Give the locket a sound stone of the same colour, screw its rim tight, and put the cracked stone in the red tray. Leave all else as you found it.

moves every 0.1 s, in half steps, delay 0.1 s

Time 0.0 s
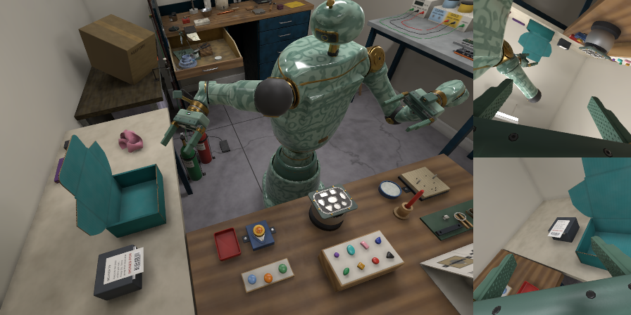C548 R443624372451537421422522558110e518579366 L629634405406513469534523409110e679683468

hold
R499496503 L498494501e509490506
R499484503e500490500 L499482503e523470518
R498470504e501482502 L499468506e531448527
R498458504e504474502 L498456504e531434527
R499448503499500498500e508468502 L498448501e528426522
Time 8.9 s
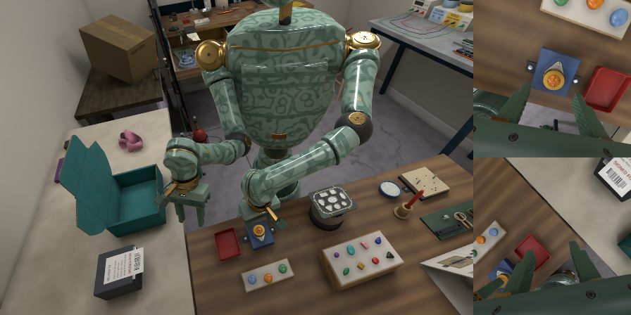C548 R456649322492594467403500525050e492641390 L506674331500600500407500464061e570605362

R500498500
hold
L500502500500504500500
L498514501500510500500
L498526501500518500494
L497538499500524500500
L498538497498524501494
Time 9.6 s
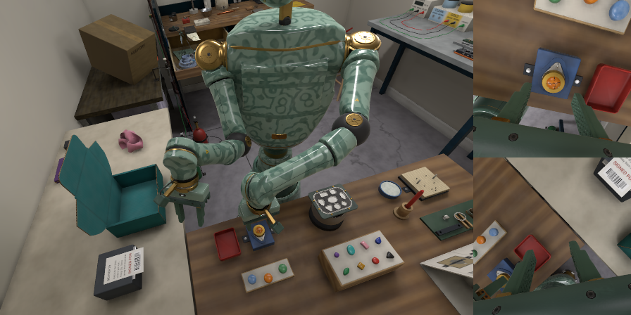C548 R456649322492594467403500525050e492641390 L506679330500600501403500476055e568607364

L499534498498516501500
L500528500500508500500
L500524500
L500518500
hold
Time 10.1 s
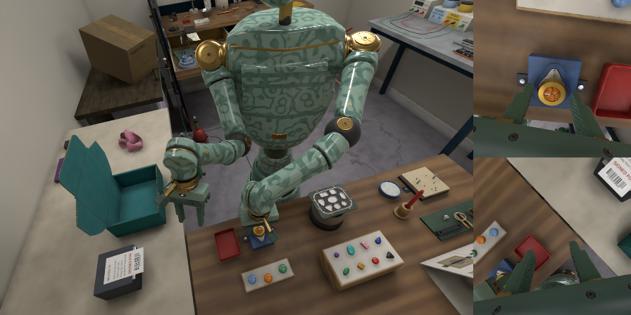C548 R456649322492594467403500525050e492641390 L506686330500600501401500483054e566611366

hold
L501498502498500501475
hold
hold
hold
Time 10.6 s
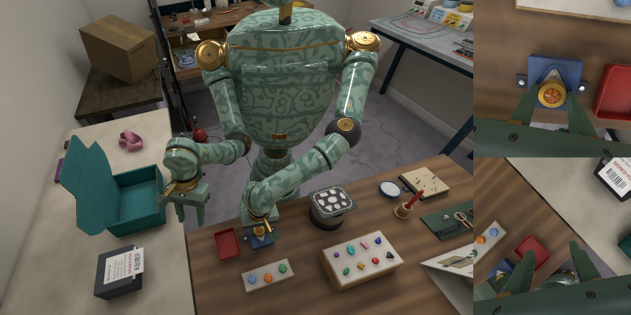C548 R456649322492594467403500525050e492641390 L506686330500600500401500483040e566612366

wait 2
L498498501500474500500
L498498501502444499500
L500500500501418497500
L500500500501402497500
L500500500499394498500e503516505
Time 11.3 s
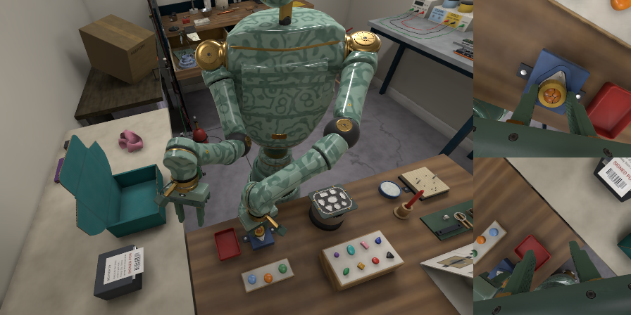C548 R456649322492594467403500525050e492641390 L505686330500600500418500443040e566612366

L500500500500392500500
L502500499500392500500
L503500501502392499500
L503500501502392499500
L501500502502392499500
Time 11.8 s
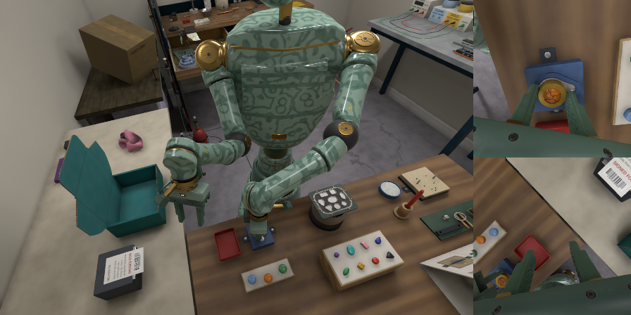C548 R456649322492594467403500525050e492641390 L506686330500600500501500400040e566615367

L501500502501392497500
L501500502501392497500
L501500502502392499500e498502501
L501500502502392499500
L501500502502392499500
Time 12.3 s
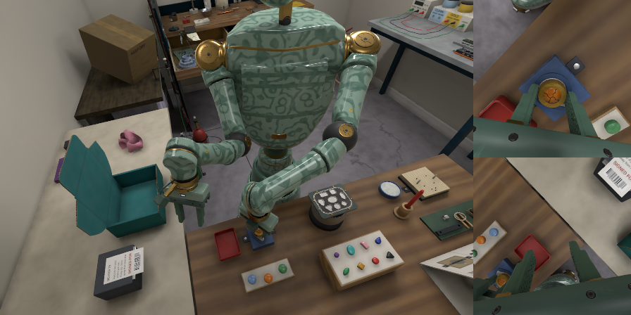C548 R456649322492594467403500525050e492641390 L506686330500600500589500454040e566617368

L499500503502392499500e499498498
L499500503502392499500
L499498503502392499500e499496498
L498498501502392499500
L498498501502392499500e499498498
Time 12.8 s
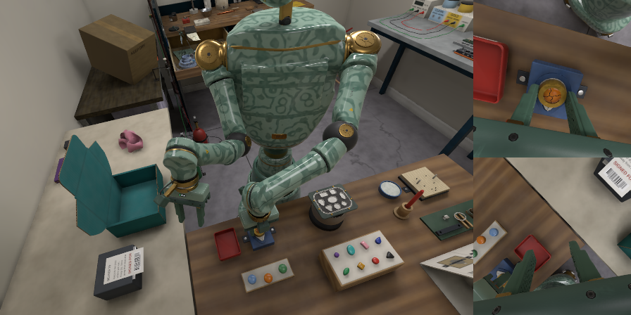C548 R456649322492594467403500525050e492641390 L506686330500600500587500548040e566617368

L498498501501392497500
L498498501502392499500e502498499
L498498501500392500500
L498498501500392500500e502498499
L498498501502392499500
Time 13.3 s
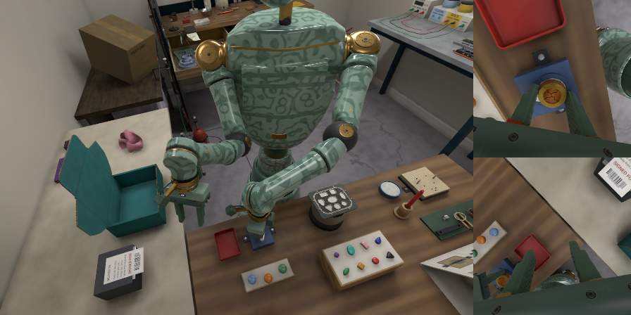C548 R456649322492594467403500525050e492641390 L506686330500600500518500598040e566617368

L498498501502396499500
L498498501500410500500
L498498501500430500500
L498498501500458500500
L500498500500482500510
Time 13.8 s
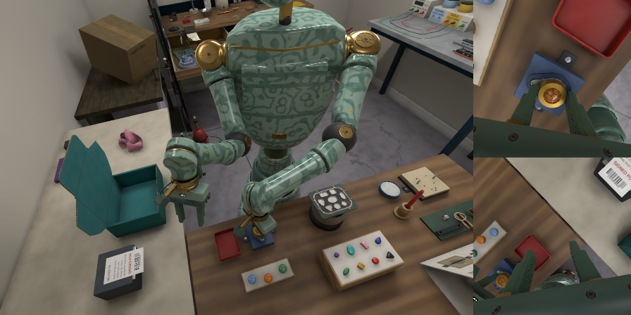C548 R456649322492594467403500525050e492641390 L506686330500600500443500582040e566618368

L500500500501498502509
L500500500501510502500
L500500500500530500500
L500498500498552501500
L500498500498578501500
